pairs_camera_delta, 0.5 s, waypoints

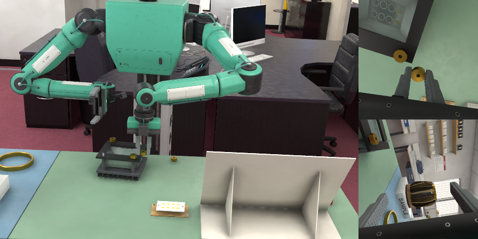R -345 -46 1845, -13 35 -93, 4 -93 -36, 110. L -126 111 1614, -5 93 36, 100 4 3, 24. Base. Camera 805, 4 -93 -35

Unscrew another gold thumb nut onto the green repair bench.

R: position x=+0 y=+0 z=+0 | L: position x=+97 y=+78 z=+4 rotation rx=-2.4 ry=+48.0 rz=+18.2 grip=-24 | base forward=+0 left=+0 turn_left=+0.0
